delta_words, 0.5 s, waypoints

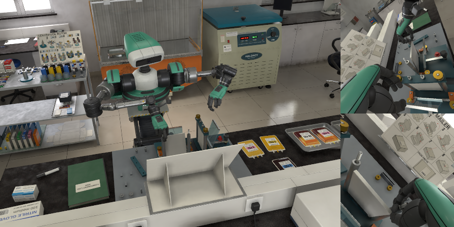R -76 993 1353, 2 100 -6, 46 -6 -89, 6, tips 12 30 124, 20 39 114, 5 65 125, -10 43 56, -22 41 51. L 218 872 1467, 0 100 0, 74 0 67, 24, tips 15 -27 124, 23 -66 126, 7 -67 125, -10 -40 66, -22 -39 59. Base. Camera 1187, -2 52 85, 100 4 0

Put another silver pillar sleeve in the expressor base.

R left 4 down 15 near 1 tipleft 1 open 32t502495500i505551511m502503500r500496507l501498507 L near 3 tipaway 0 open 1t500500500i500500500m500500500r500500500l500500499 B500500500
